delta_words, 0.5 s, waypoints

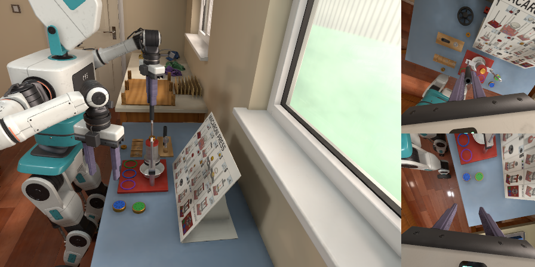R -252 519 625, 0 100 0, 98 0 -20, 68. L -172 437 1021, 0 100 0, 63 0 -77, 19. Base. Camera 786, 4 49 87, 100 -9 0

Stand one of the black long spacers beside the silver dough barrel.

R right 0 L right 1 down 21 away 1 tipaway 0 close 18 B500500500
